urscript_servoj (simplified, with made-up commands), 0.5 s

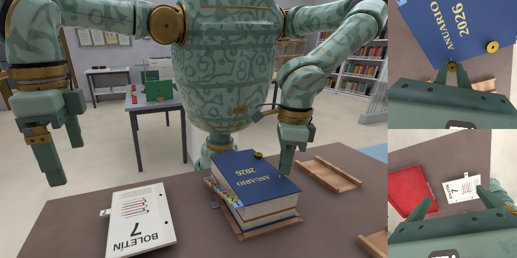R joints -1 98 -4 107 -113 93 83, 363 -500 230, -1 0 -100, -100 9 1, 110. L joints 99 -3 -120 84 117 -71 156, 419 -52 122, 1 0 -100, -78 63 -1, 22. Torso joints 380. Base. Camera 714 -401 403, -86 33 -40, 37 93 -3
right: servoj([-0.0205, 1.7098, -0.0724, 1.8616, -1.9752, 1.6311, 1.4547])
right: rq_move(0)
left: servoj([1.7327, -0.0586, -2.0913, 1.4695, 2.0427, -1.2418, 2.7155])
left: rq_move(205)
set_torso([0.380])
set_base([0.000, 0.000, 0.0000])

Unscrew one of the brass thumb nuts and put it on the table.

right: servoj([-0.0272, 1.7083, -0.0674, 1.8615, -1.9770, 1.6303, 1.4558])
left: servoj([1.6798, 0.1582, -2.0125, 1.6264, 1.9309, -1.3379, 1.8659])
left: rq_move(225)
set_base([0.000, 0.000, 0.0001])
